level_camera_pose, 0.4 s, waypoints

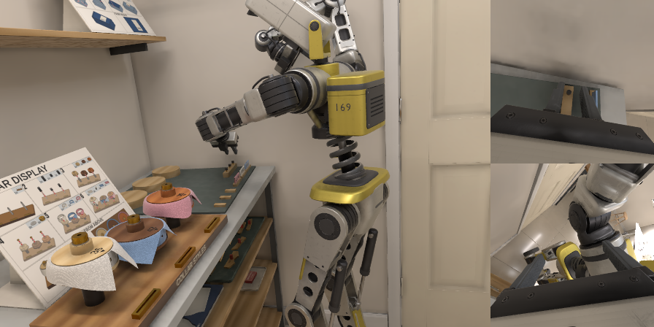R 221 74 1393, 71 64 -27, 41 -70 -58, 110. L -104 376 1642, 19 71 68, 96 1 -28, 30. Base. Camera 467, -3 26 97, 99 11 0
R555519598571564473541430442110 L474594660519571568596501472030 B500500500

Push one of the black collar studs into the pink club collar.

L473605661
